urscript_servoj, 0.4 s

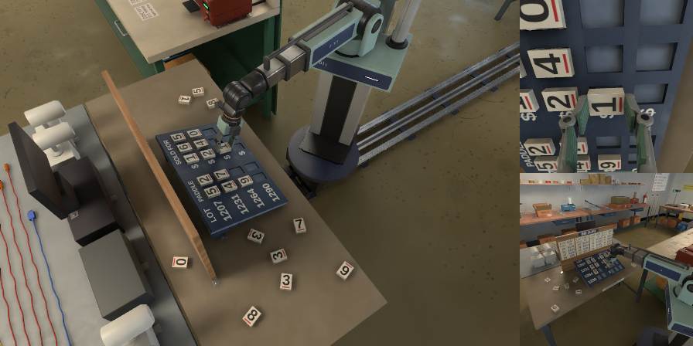R joints 22 88 65 65 -3 -70 101, 657 -258 86, 26 -16 -95, -81 50 -31, 46. Torso joints 682. Base. Camera 1271 192 1100, -47 -23 -85, -44 90 0
servoj([0.3843, 1.5380, 0.065, 0.065, -0.0540, -1.2280, 1.7559])
rq_move(134)
set_torso([0.682])
set_base([0.000, 0.000, 0.0000])

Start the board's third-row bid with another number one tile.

servoj([0.3866, 1.5155, 0.067, 0.067, -0.0495, -1.2021, 1.7507])
rq_move(107)
set_base([0.000, 0.000, -0.0004])
